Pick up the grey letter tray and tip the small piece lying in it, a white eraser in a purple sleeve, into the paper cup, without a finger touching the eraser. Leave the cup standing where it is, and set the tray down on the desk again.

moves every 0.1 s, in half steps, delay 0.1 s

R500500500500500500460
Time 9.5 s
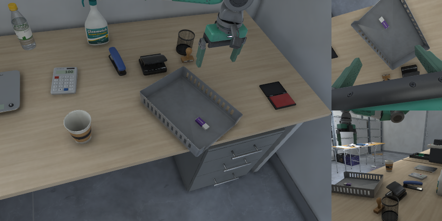C553 R548637399500600500405500470110e466583427

R501504504500500500460
R502512513498498499460
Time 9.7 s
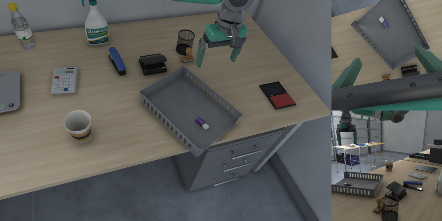C553 R548637400500600500405500470089e466583427

R505530529496494499460
R506548546492492497476
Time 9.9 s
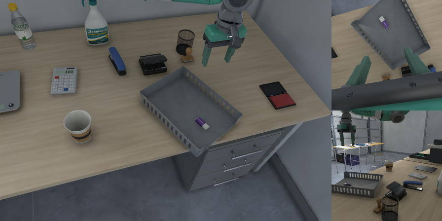C553 R549639402500600499405500469069e466585428

R510566564490488499500
R511578573488486498500
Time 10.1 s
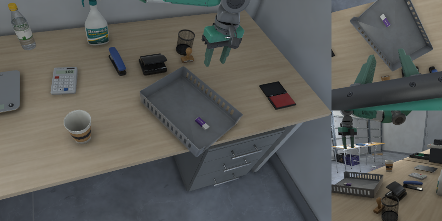C553 R549645407501600496406500465046e465589431

R514586578487484496500e492544537
R515588577485484495500e492542537
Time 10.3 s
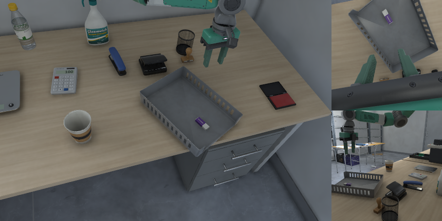C553 R551653415502600491408499460046e464593434

R516590573483482494500e494538536
R518594571484480492500e498538539
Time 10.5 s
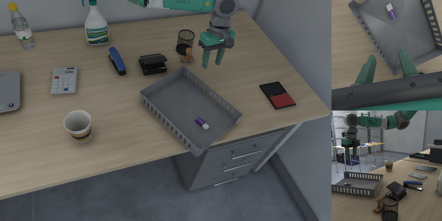C553 R552662422505599486411498455046e464597438

R517596563482478492500e499534540
R520598555480474489500e502532539
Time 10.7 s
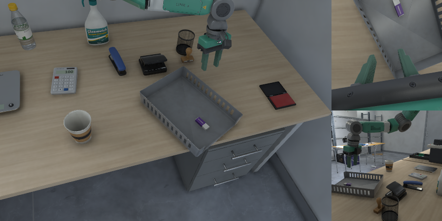C553 R554672428508598481414497449046e464600442

R520590540478474489500e503526530
R520576523480474489500
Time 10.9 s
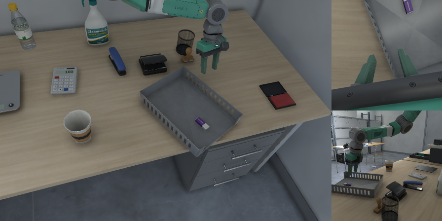C553 R556681433514596475419496442046e464603445

R515556507484480491500
R511538499490486492500
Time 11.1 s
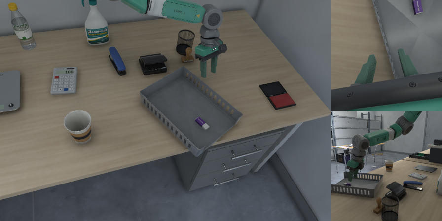C553 R558687434519594471423495436046e465604447

R506520496
R503508497
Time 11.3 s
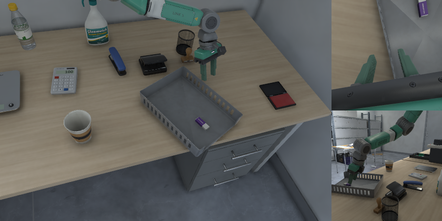C553 R559689434521593469425495434046e465605448

hold
hold
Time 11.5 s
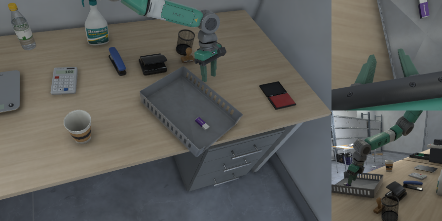C553 R559690434521593469425495434046e465605448

hold
R503510492
R503522484
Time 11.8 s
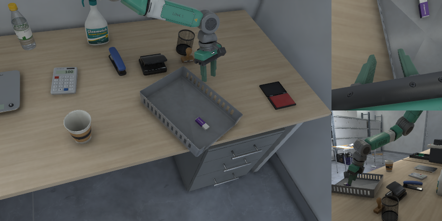C553 R559690433521593469425495434046e465605448

R511546474
R515568469
